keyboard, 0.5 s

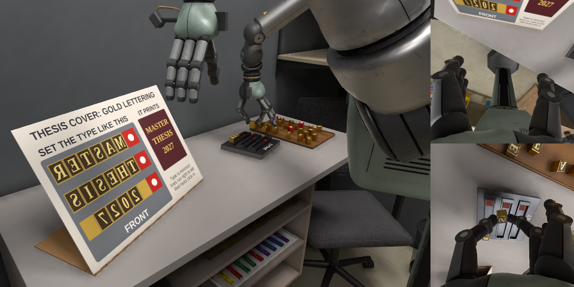R 141 379 1122, 7 100 -1, 95 -7 -31, 14, tips 0 -16 144, 23 79 145, 0 15 146, -23 84 143. L -29 137 619, 0 100 0, 38 0 92, 126, tips 0 76 145, 23 -74 147, 0 -74 147, -23 -74 147. Base. Camera 1316, 0 39 92, 100 -1 0

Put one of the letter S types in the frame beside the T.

R> a43 f7 s19 e12 x14 ring 0 -1 1
